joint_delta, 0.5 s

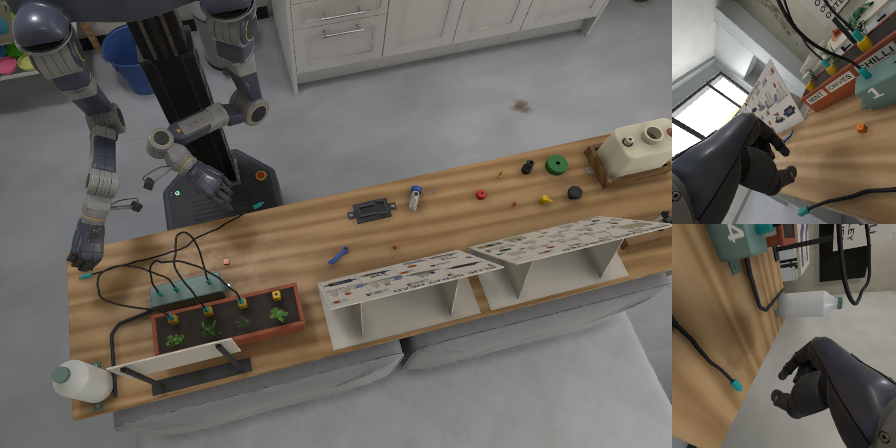R joints -5 0 2 108 -37 -65 -11, 466 -318 911, 7 -68 -73, 100 6 4, 7, tips 15 32 124, 16 63 126, 7 44 74, -10 40 66, -21 39 60. L joints -34 8 -26 97 -65 -108 69, 396 82 927, 27 43 -86, -76 -45 -47, 7, tips 15 -31 124, 15 -62 126, 7 -44 74, -10 -40 66, -22 -39 60. Torso joints 641. Base. Camera 1092 216 2206, -40 11 -91, 24 97 1

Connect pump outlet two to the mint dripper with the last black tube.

R486465485435397562555500t500500500i499499499m500500500r500500500l500500500 L487418477435395463450501t500500500i500499499m500500500r500500500l500500500 B500500500
